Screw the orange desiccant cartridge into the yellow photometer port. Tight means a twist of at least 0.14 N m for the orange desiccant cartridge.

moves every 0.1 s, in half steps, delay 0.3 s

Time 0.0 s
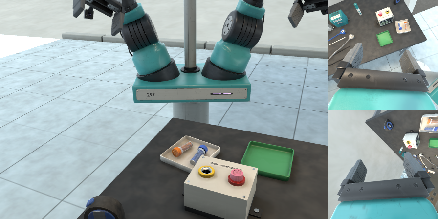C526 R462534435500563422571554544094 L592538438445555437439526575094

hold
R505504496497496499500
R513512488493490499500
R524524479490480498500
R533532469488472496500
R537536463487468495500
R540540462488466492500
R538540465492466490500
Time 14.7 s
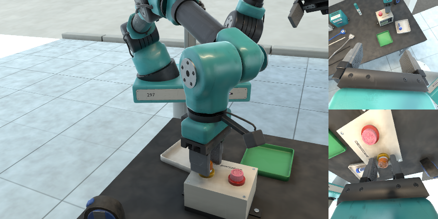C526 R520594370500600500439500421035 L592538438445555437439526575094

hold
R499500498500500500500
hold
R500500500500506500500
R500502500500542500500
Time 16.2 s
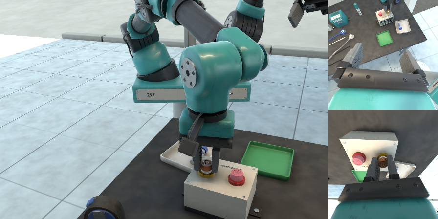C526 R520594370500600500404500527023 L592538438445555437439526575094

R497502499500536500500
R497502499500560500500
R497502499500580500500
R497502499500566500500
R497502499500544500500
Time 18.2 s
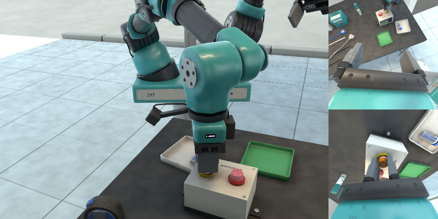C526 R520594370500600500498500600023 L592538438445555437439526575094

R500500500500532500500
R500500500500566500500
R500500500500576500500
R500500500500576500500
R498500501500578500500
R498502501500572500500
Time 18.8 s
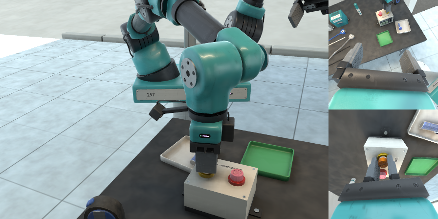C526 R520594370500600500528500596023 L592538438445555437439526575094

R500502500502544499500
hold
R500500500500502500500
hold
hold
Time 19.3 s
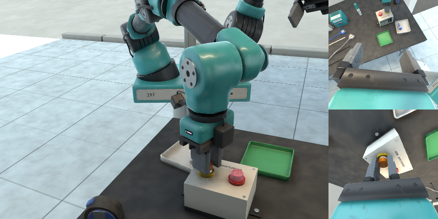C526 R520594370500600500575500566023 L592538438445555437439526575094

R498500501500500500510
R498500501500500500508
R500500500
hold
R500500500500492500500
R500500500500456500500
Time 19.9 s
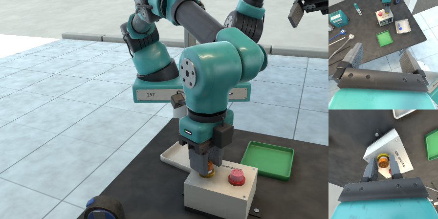C526 R520594370500600500576500565031 L592538438445555437439526575094

R500500500500418500500
R500500500500400500500
R500500500500398500500
R500500500498396501500
R500500500498398501500
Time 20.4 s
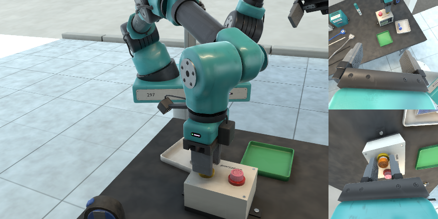C526 R520594370500600500542500591031 L592538438445555437439526575094

R500500500500398500500
R500502500500398500500
R500500500500396500500
R500500500500398500500
R500500500500396500500
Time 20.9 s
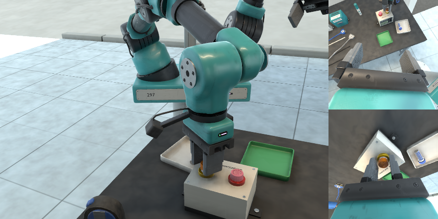C526 R520594370500600500447500585031 L592538438445555437439526575094

R500500500498396501500
R500500500498398501500
R500500500500398500500
R500500500501398502500
R500500500499398503500
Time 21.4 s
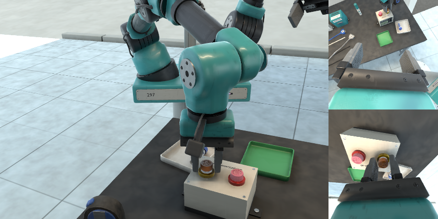C526 R520594370500600499400501503031 L592538438445555437439526575094

R500500500500396500500
R500500500500396500500
R500500500500398500500
R500500500498396501500
R500500500498396501500
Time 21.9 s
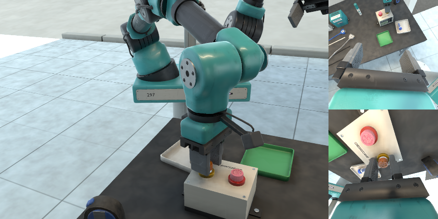C526 R520594370500600500442500418031 L592538438445555437439526575094

R500500500500396500500
R500500500500396500500
R500500500500398500500
R500500500498398501500
R500502500498398501500
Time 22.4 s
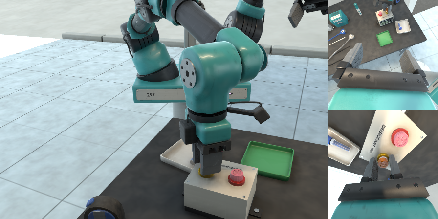C526 R520594370500600500536500407031 L592538438445555437439526575094

R500498500500396500500
R500500500500398500500
R500500500498398501500
R500500500498424501500
R502500499500466500500
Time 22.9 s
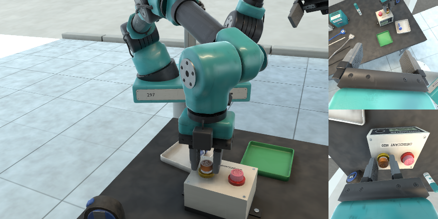C526 R520594370500600500598500479031 L592538438445555437439526575094

R500500500
R500500500500500500500
R500500500500500500469
hold
hold
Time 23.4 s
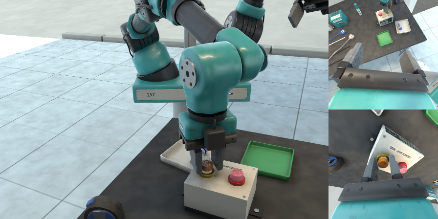C526 R520594370500600500597500523031 L592538438445555437439526575094

hold
hold
R500500500500528500500
R500500500500570500500
R500500500500594500500
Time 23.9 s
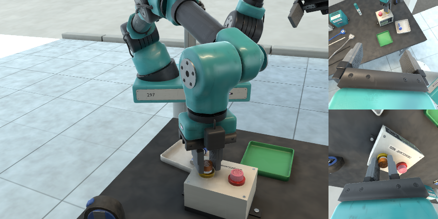C526 R520594370500600500597500523023 L592538438445555437439526575094

R500500500502602499500
R500500500502604499500
R500500500500604500500
R500500500500602500500
R500500500502604499500
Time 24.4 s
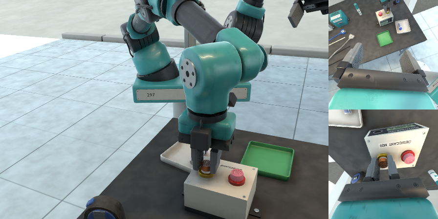C526 R520594370500600500587500451023 L592538438445555437439526575094

R500500500502602499500
R500500500500604500500
R500500500500604500500
R500500500501604497500
R500500500501604497500
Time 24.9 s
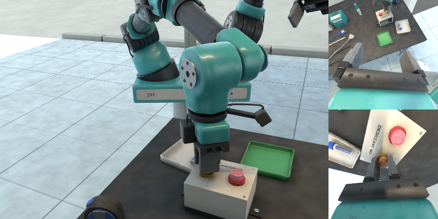C526 R520594370500600500508500400023 L592538438445555437439526575094

R500500500500602500500
R500500500502602499500
R500500500502604499500
R500500500502604499500
R500500500502602499500
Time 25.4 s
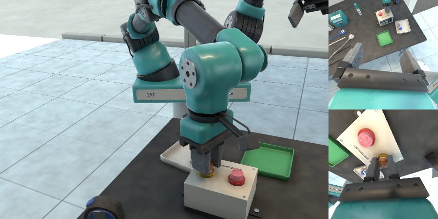C526 R520595370500600499421500438023 L592538438445555437439526575094

R500500500500602500500
R500500500499604498500
R500500500499604498500
R500500500499604498500
R500500500501604497500
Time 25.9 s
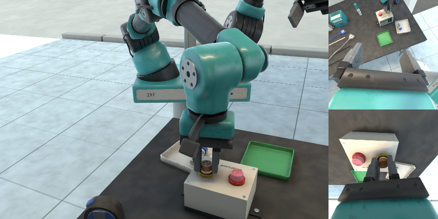C526 R520595370500600500405500531023 L592538438445555437439526575094

R500500500499602498500
R500500500500602500500
R500500500500602500500
R500500500500604500500
R500500500499604498500
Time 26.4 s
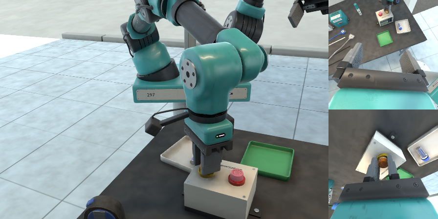C526 R520595370500600500474500597023 L592538438445555437439526575094

R500500500499604498500
R500500500502590499510
R500500500500550500509
R500500500500514500500
hold
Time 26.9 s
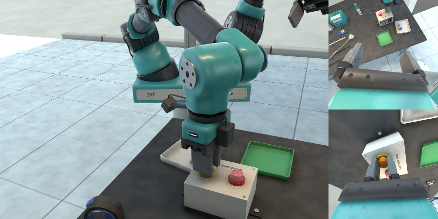C526 R520595370500600500566500575023 L592538438445555437439526575094

R500502500500486500500
R500500500500448500500
R500500500500414500500
R500500500500400500500
R500500500500396500500
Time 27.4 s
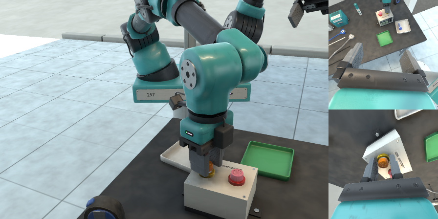C526 R520595370500600500569500573032 L592538438445555437439526575094

R500500500500396500500
R500500500500396500500
R500500500498396501500
R500500500498398501500
R500500500500396500500
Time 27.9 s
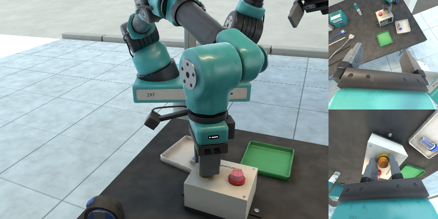C526 R520595370500600500480500598032 L592538438445555437439526575094

R500500500500398500500
R500500500500398500500
R500500500500398500500
R500500500500398500500
R500500500498398501500
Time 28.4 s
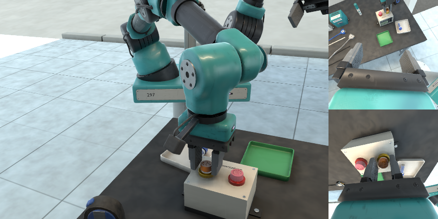C526 R520595370500600499407501537032 L592538438445555437439526575094

R500500500498396501500
R500500500501396502500
R500500500501398502500
R500500500500398500500
R500498500498396501500
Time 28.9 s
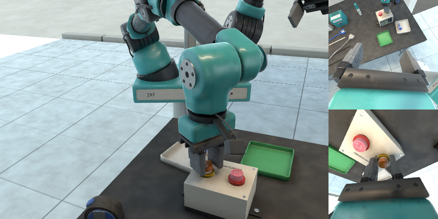C526 R520595370500600500418500443032 L592538438445555437439526575094

R500500500498398501500
R500500500500396500500
R500502500500398500500
R500500500500396500500
R500500500500398500500
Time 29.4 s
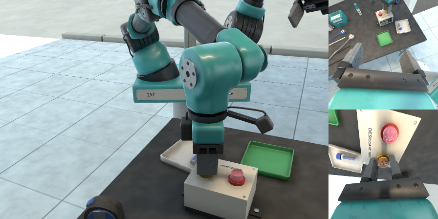C526 R520595370500600500501500400032 L592538438445555437439526575094

R500500500498398501500
R500500500498396501500
R500500500500396500500
R500500500500398500500
R500500500500400500500
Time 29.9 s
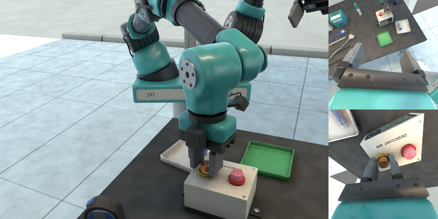C526 R520595370500600499584500446032 L592538438445555437439526575094

R500500500500434500500
R500500500500474500500
hold
hold
R500500500500500500469
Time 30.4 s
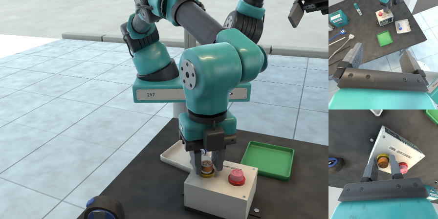C526 R520595370500600500598500522032 L592538438445555437439526575094

hold
hold
hold
R500500500500504500500
R500500500500536500500
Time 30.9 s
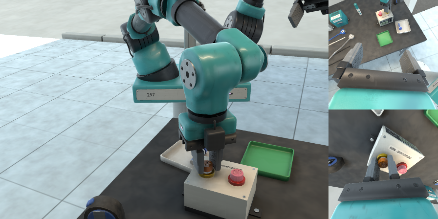C526 R520595370500600500597500523023 L592538438445555437439526575094

R500500500500576500500
R500500500500598500500
R500500500500604500500
R500500500500602500500
R500500500500602500500
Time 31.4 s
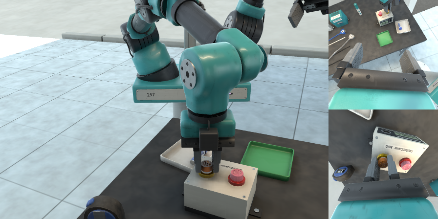C526 R520595370500600500599500484022 L592538438445555437439526575094

R500500500502604499500
R500500500502604499500
R500500500500602500500
R500500500500604500500
R500500500500602500500
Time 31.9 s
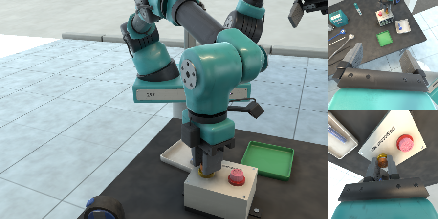C526 R520595370500600500542500409022 L592538438445555437439526575094

R500500500502602499500
R500500500501602497500
R500500500500604500500
R500500500500604500500
R500500500501602497500
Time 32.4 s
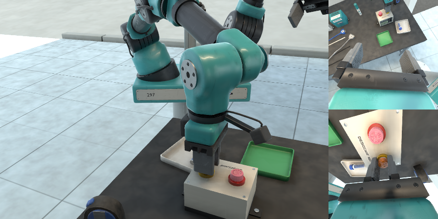C526 R520595370500600500447500415022 L592538438445555437439526575094

R500500500502604499500
R500500500500602500500
R500500500499604498500
R500500500499604498500
R500500500501602497500
